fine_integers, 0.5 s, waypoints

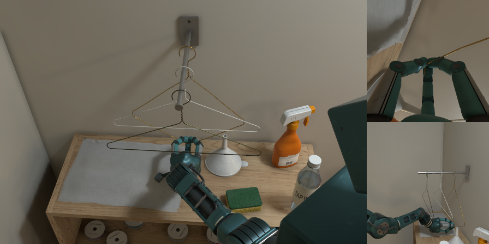R 267 652 72, 70 70 -11, 8 8 99, 0, tips 0 -8 152, 6 3 150, -6 3 150. Camera -306 -38 1038, 45 56 -70, 76 -64 -2
26670,65159,7177,7739,18731,16742,0,0,-777,15163,564,325,15008,-596,344,15035

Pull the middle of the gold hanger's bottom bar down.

26751,64829,10856,7194,17311,17776,6310,0,-3219,15212,3846,2212,15160,-3873,2228,15173
